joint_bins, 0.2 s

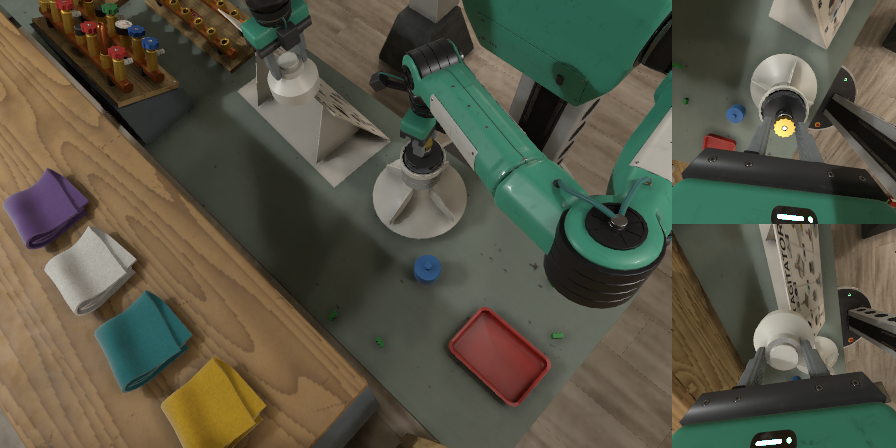R joints 112 68 -99 125 -77 94 -28, 446 -312 363, -1 1 -100, -100 8 1, 51. L joints 100 10 -100 122 -86 78 -146, 350 -48 263, -1 0 -100, -98 -22 1, 37. Torso joints 662. Camera 757 266 1076, -19 -35 -92, -72 68 -11

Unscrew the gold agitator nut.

129 128 128 128 129 129 128 96 129 128 128 128 129 128 104 0 126
